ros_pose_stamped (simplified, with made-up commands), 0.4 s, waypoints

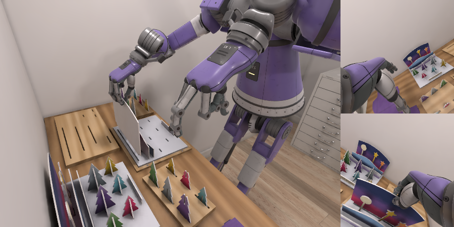R 483 -175 1009, 10 0 -100, 100 -1 10, 0, tips 15 39 124, 24 53 125, 7 53 125, -10 43 56. L 462 202 1136, 0 0 -100, -100 0 0, 96, tips 15 12 123, 23 -106 124, 6 -106 125, -10 -41 66. Base. Camera 688 436 1337, -47 -71 -52, -84 54 3
right_pose: {position: {x: 0.4827, y: -0.1749, z: 1.0087}, orientation: {x: 0.709, y: 0.703, z: 0.034, w: 0.035}}
right_gripper: {position: 0.0000}
right_thumb: {thumb_x: 0.0154, thumb_y: 0.0390, thumb_z: 0.1239}
right_index: {index_x: 0.0240, index_y: 0.0526, index_z: 0.1255}
right_middle: {middle_x: 0.0067, middle_y: 0.0529, middle_z: 0.1249}
right_ring: {ring_x: -0.0100, ring_y: 0.0426, ring_z: 0.0559}
left_pose: {position: {x: 0.4617, y: 0.2020, z: 1.1360}, orientation: {x: 0.707, y: -0.707, z: 0.000, w: 0.001}}
left_gripper: {position: 0.0960}
left_thumb: {thumb_x: 0.0151, thumb_y: 0.0123, thumb_z: 0.1230}
left_index: {index_x: 0.0232, index_y: -0.1056, index_z: 0.1243}
left_middle: {middle_x: 0.0059, middle_y: -0.1062, middle_z: 0.1253}
left_ring: {ring_x: -0.0102, ring_y: -0.0407, ring_z: 0.0660}
base: {forward: 0.0000, left: 0.0000, turn_left: 0.000}

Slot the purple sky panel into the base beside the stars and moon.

right_pose: {position: {x: 0.4821, y: -0.1745, z: 1.0027}, orientation: {x: 0.707, y: 0.706, z: 0.034, w: 0.035}}
right_thumb: {thumb_x: 0.0162, thumb_y: 0.0482, thumb_z: 0.1206}
right_index: {index_x: 0.0229, index_y: 0.0482, index_z: 0.1234}
right_middle: {middle_x: 0.0061, middle_y: 0.0489, middle_z: 0.1227}
right_ring: {ring_x: -0.0099, ring_y: 0.0427, ring_z: 0.0558}
left_thumb: {thumb_x: 0.0151, thumb_y: 0.0120, thumb_z: 0.1231}
left_index: {index_x: 0.0226, index_y: -0.1057, index_z: 0.1242}
left_middle: {middle_x: 0.0055, middle_y: -0.1062, middle_z: 0.1253}
left_ring: {ring_x: -0.0102, ring_y: -0.0407, ring_z: 0.0659}
base: {forward: -0.0002, left: 0.0001, turn_left: 0.000}
